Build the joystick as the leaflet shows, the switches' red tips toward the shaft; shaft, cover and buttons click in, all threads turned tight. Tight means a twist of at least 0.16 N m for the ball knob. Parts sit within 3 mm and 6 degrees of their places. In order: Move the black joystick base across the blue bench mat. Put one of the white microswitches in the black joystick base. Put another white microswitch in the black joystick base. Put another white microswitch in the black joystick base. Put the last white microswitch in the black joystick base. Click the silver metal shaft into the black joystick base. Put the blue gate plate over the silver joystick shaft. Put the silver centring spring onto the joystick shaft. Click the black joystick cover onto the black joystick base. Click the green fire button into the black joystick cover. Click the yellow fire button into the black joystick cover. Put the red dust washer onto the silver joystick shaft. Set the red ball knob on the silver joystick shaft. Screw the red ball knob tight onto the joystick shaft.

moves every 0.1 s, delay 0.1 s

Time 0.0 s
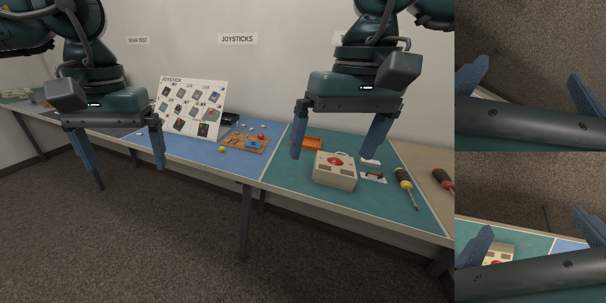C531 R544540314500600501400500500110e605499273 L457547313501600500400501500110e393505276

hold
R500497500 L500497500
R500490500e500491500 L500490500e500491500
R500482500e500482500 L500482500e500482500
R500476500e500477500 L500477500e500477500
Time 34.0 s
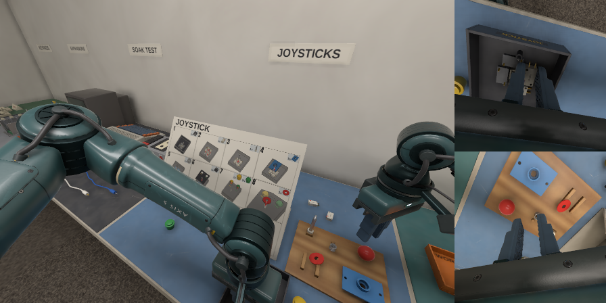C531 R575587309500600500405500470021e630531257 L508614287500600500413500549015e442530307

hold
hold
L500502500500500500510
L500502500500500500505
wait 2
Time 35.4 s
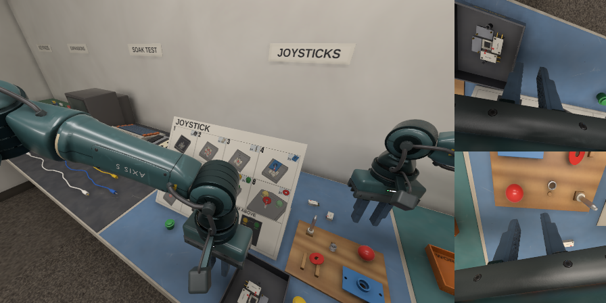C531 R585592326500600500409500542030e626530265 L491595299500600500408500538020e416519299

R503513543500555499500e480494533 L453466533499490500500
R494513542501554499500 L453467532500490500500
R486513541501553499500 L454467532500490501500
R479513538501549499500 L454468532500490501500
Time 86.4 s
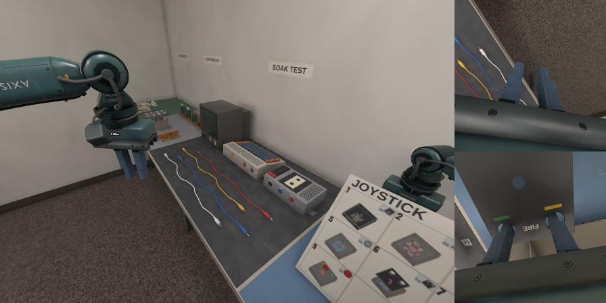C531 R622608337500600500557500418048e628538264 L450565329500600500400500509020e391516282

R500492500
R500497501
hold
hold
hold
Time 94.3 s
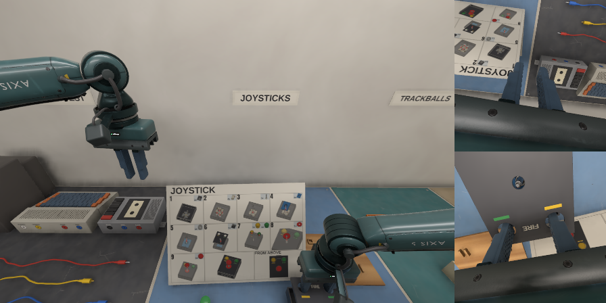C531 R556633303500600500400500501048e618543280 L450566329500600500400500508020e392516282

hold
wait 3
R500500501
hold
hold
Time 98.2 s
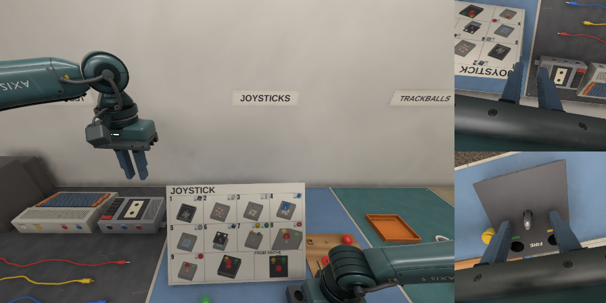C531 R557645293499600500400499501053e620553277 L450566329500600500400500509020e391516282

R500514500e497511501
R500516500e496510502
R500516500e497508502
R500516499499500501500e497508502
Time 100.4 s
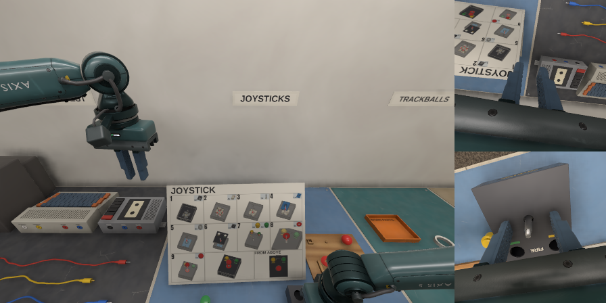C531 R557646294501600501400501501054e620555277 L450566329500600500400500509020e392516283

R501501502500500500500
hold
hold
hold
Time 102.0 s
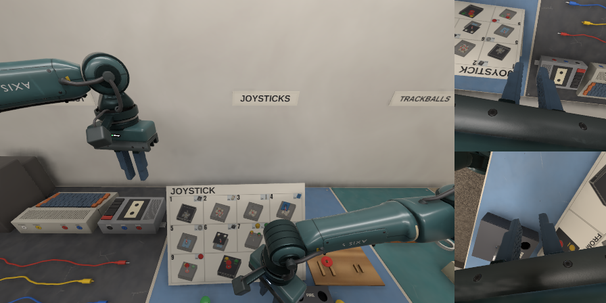C531 R519631298501600499455501589025e592560300 L450566329500600500400500509020e391516282

R437511509500552500500
R442511508501549500500
R449512507501544500500
R459515506501536500500
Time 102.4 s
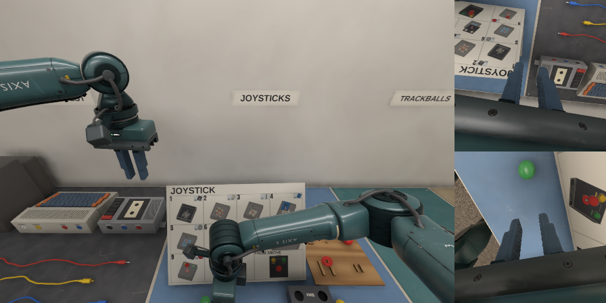C531 R494636301500600499524501597025e568570304 L450566329500600500400500508020e392516282

R469517505501527500500
R481517504501517500500
R491515502500508500500
R498510501
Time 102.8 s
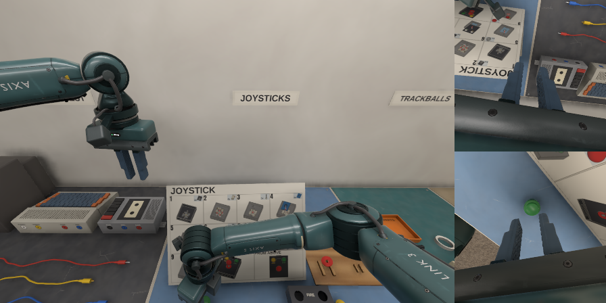C531 R485643303500600499550500587025e559575303 L450566329500600500400500509020e392516282

hold
hold
hold
hold
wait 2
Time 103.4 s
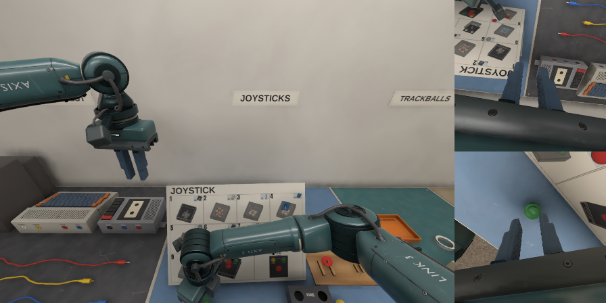C531 R485644303500600499550501587025e559576302 L450566329500600500400500508020e391516282

R501501500
hold
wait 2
R500508501
R501516502
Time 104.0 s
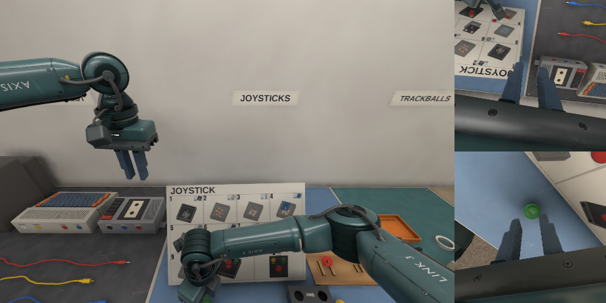C531 R485644303500600499550501587025e559576302 L450566329500600500400500508020e391516282

R501519502501500501500
R500516502501500501500
R500511500
R500506500
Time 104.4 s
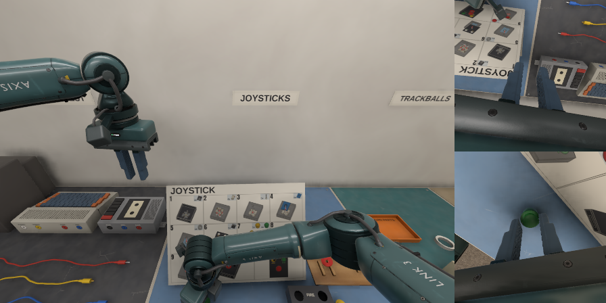C531 R485651303499600500550500587025e559579301 L450566329500600500400500508020e391516282

R500503500
hold
R500503500500500500491
hold
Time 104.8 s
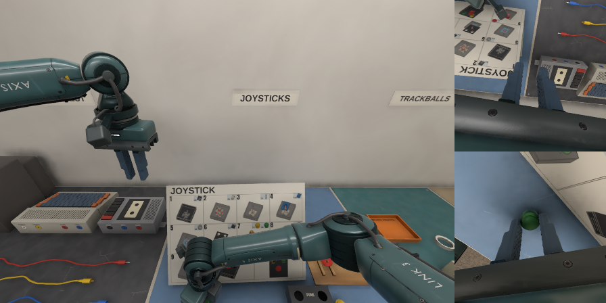C531 R485652304499600500550500587025e558579301 L450566329500600500400500509020e391516282

hold
hold
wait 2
R503495500499502500500
R509487500499507500500
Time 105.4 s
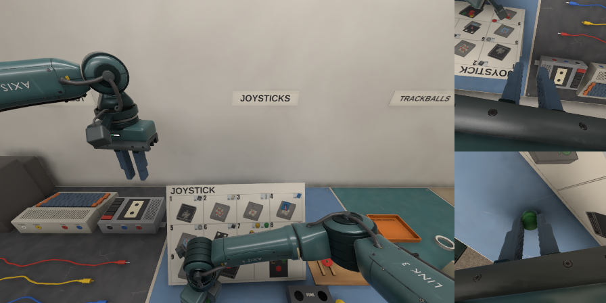C531 R486651304500600500551500586020e559579301 L450566329500600500400500509020e392516282

R522481501500517500500
R536481500500527500500
R549483500499537499500
R557486501499542499500
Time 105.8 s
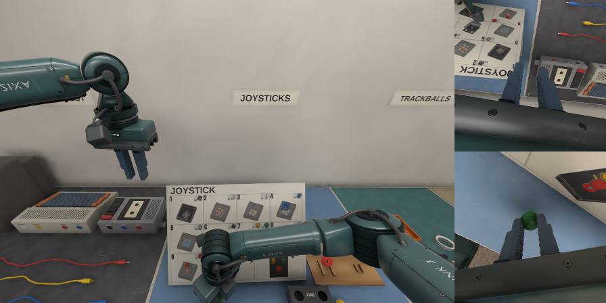C531 R497644304499600501574500568020e569577301 L450566329500600500400500508020e391516282

R560488501499545499500
R561489501499546499500
R560489500499547499500e555490472
R561489500499547499500e553486468
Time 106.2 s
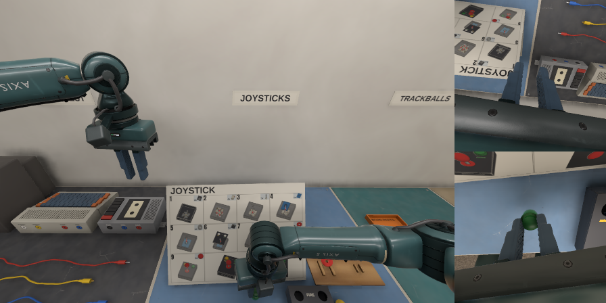C531 R526638304499600500600501499020e599574290 L450566329500600500400500509020e391516282

R560489501500546499500
R560489501500545499500
R555492501499542499500
R551495501499539499500
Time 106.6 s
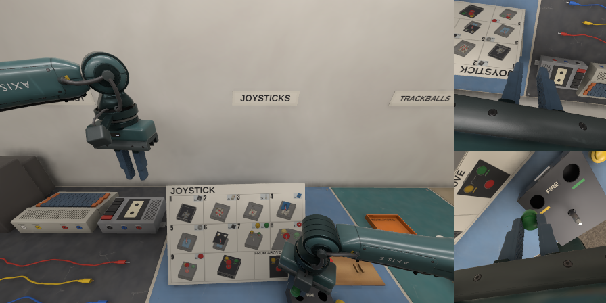C531 R551634305499600500578501438020e619568273 L450566329500600500400500509020e391516282

R541501501500531500500
R531506501500523500500
R518511500499514499500
R507512501500506499500
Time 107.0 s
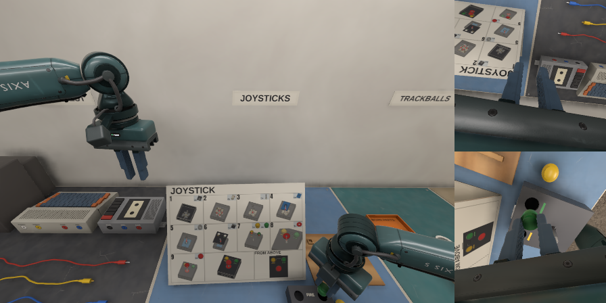C531 R564635305499600500552500415020e625564264 L450566329500600500400500508020e391516282

R501509500
hold
R500500500
hold
R500501500
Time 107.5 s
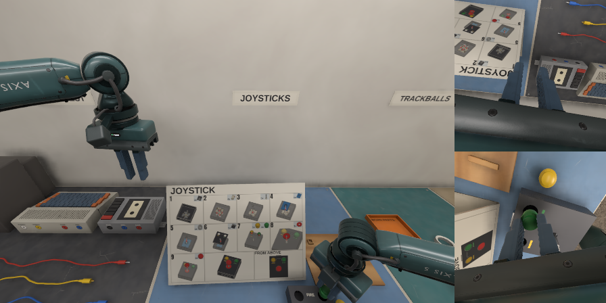C531 R565638305500600500550500413020e625565263 L450566329500600500400500508020e391516282

R500505500
R500509499
R500511499
R500512500
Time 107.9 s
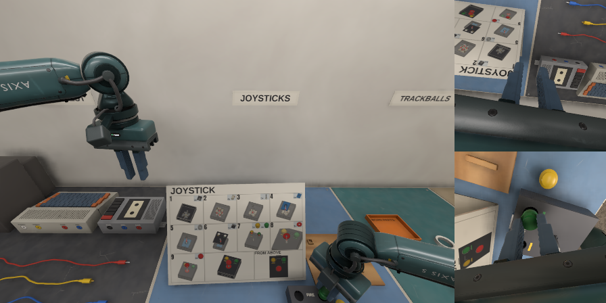C531 R565641305500600500550500413020e625566263 L450566329500600500400500509020e391516282

R500511500
R500510500
hold
hold
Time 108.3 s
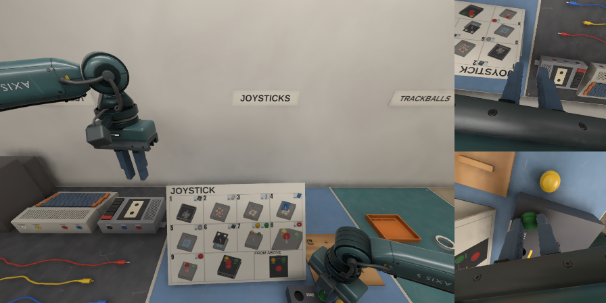C531 R565644305500600500550500413020e624568264 L450566329500600500400500509020e392516282

hold
R500506500
R500511500
R500516500e497504503
R499519500e497504504
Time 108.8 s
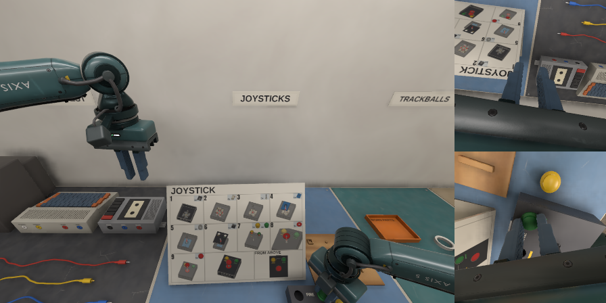C531 R565645305500600501550500413020e624568264 L450566329500600500400500509020e392516282

R499519499499500501500
hold
R501502502500500500500
hold
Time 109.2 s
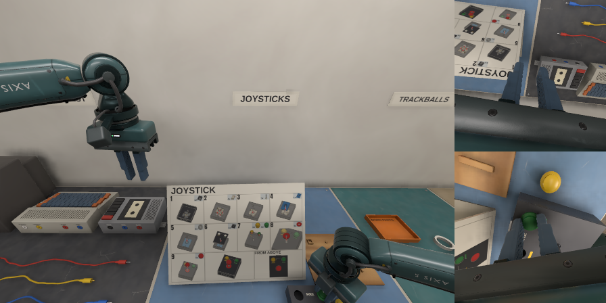C531 R565645306501600501550500413020e624567265 L450566329500600500400500509020e392516283

hold
hold
hold
R499503501499500501500
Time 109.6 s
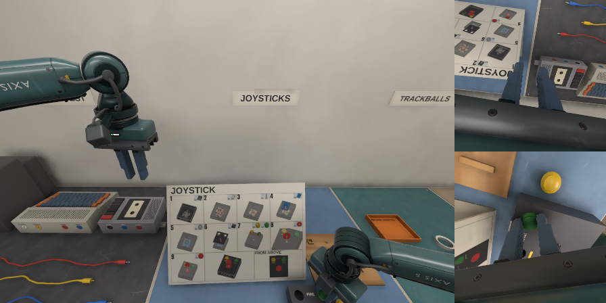C531 R565645305501600501550500414020e624567264 L450566329500600500400500508020e392516282

R499505500
R499505499
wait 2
R499501499
R499497499
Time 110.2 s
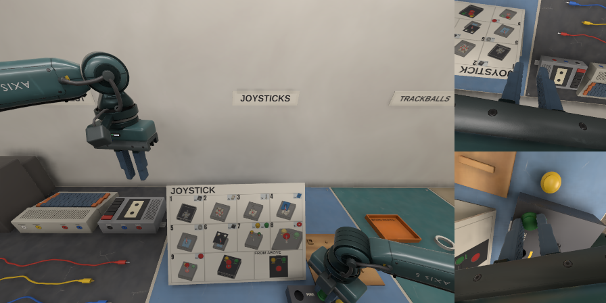C531 R565645305500600500550500413020e624567264 L450566329500600500400500509020e392516282

R499496499
hold
hold
hold
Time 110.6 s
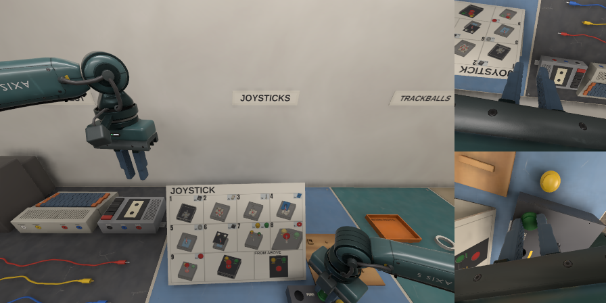C531 R565644305500600500550500413020e624567264 L450566329500600500400500508020e391516282

R499502500
R500504500499500500510
R499503500499501500509
R499502500
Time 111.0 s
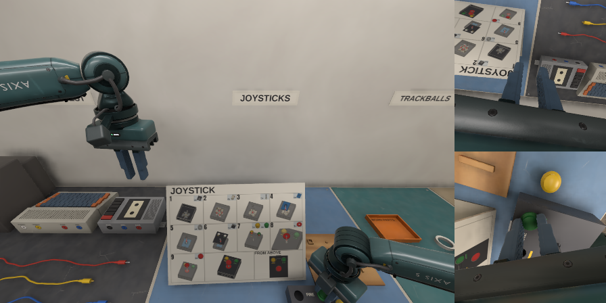C531 R565645305500600500550500414023e624567264 L450566329500600500400500508020e391516282

hold
R501500500
R501493500
R503485500501500500496
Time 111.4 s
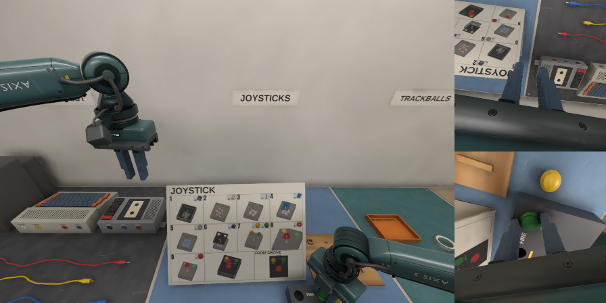C531 R565645305500600499549499413029e624568264 L450566329500600500400500509020e391516282

R515482497
R527485493
R529498493
R524510494
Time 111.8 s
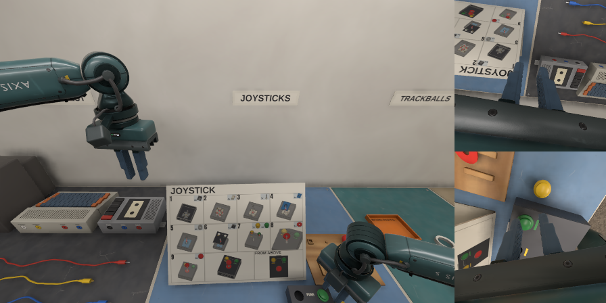C531 R573638303500600500549500413025e629561257 L450566329500600500400500509020e391516282

R515515496
R506513499
R500508500
hold
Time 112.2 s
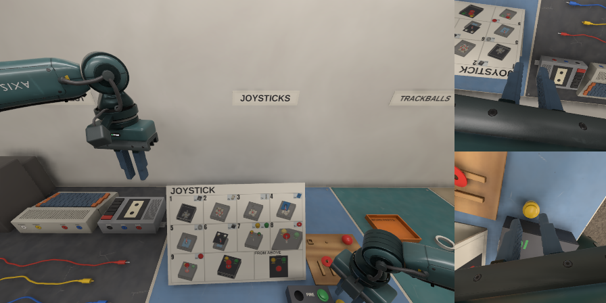C531 R578643302500600500549500413025e630561255 L450566329500600500400500508020e391516282

R500500500
hold
R500501500
R501508500
R502515499
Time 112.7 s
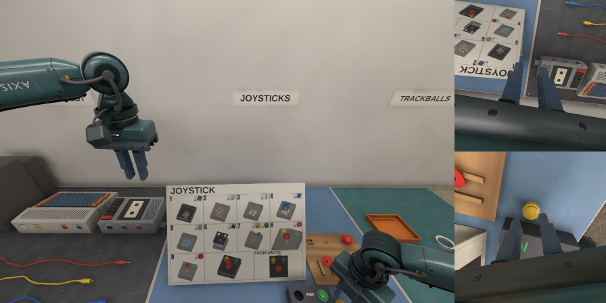C531 R578645302500600500549500413025e629562255 L450566329500600500400500508020e392516282

R502517499500499501500
R502515499
R501510500500500500500
R500505501
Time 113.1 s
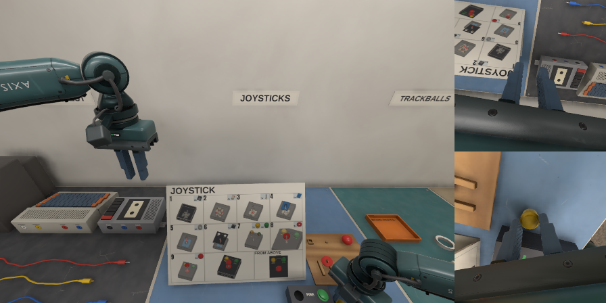C531 R579651301499600500550500414025e629564255 L450566329500600500400500509020e391516282

hold
hold
R499501500500500500492
hold
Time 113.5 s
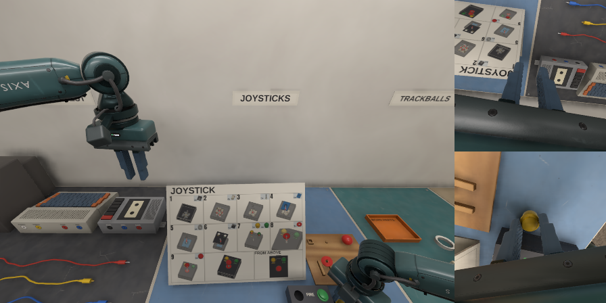C531 R579651302500600500550500413022e629564256 L450566329500600500400500509020e392516282

hold
R500502500
hold
R500502500500500500496
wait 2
R500493500
R500483500
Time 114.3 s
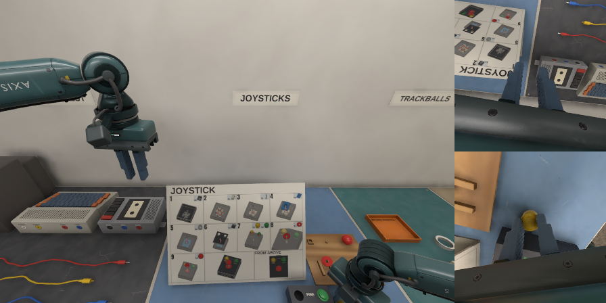C531 R579651302500600500550500413020e629564256 L450566329500600500400500509020e392516282

R497467501 L500500500
R491457501e504484499
R477458503
R463467504
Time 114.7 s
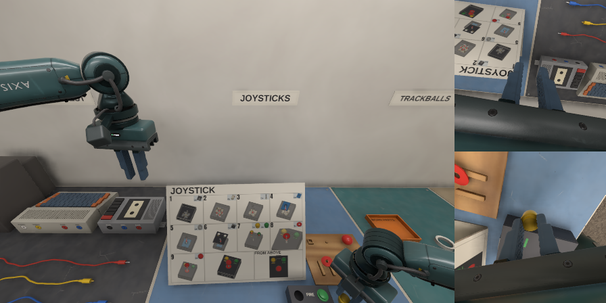C531 R576637302500600500550500413020e630559256 L450566329500600500400500509020e391516282

R453484506
R449498506
R456510505
R467516503e479517525
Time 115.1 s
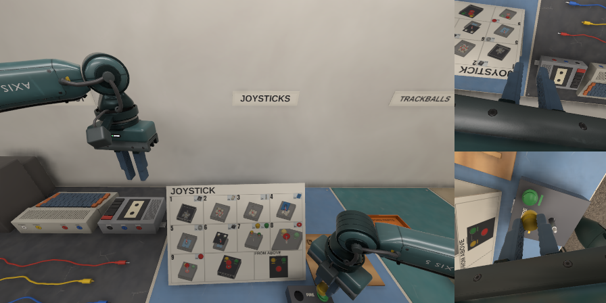C531 R556632304500600500550500413020e620568271 L450566329500600500400500508020e391516282

R482517501500500501500
R493513500
R499508500
hold
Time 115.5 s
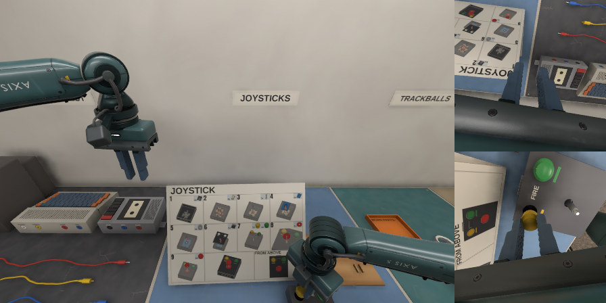C531 R549637305500600500550500413020e617571274 L450566329500600500400500508020e391516282

hold
hold
R500504500
R501509500
R500512500
